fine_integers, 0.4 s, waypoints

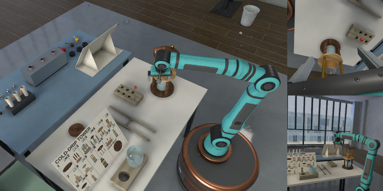R 522 163 357, 19 -24 -95, 78 62 0, 110. Base. Camera 39 1045 1340, 37 -55 -75, -82 -58 2
52204,16344,35706,12417,25730,-1977,10975,0,0,0

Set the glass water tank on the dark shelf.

48103,31129,30247,12871,26858,-1200,10975,-3,-3,0
